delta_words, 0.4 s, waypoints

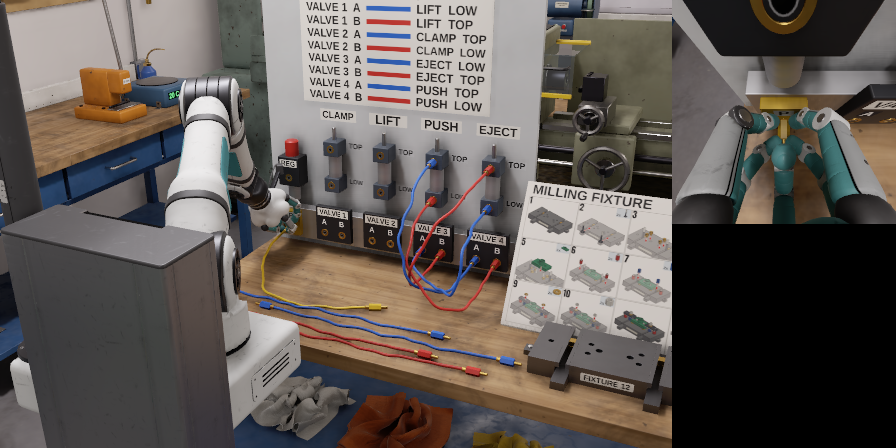R -148 728 1797, 33 70 63, 26 58 -78, 22, tips 0 -23 146, 22 -7 146, 2 14 145, 12 -17 93, -15 3 146. Base. Camera 799, -1 38 93, 100 3 0

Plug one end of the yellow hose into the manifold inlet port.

R right 2 down 1 away 6 tipaway 1 close 15t500499501i509495503m496488493r500500501l514499494 B500500500
